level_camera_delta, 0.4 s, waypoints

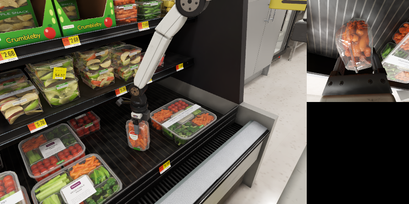R -80 531 648, -5 100 2, 37 0 93, 51. Camera 656, -2 53 85, 100 4 0

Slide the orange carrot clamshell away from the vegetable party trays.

R500505501500501501495
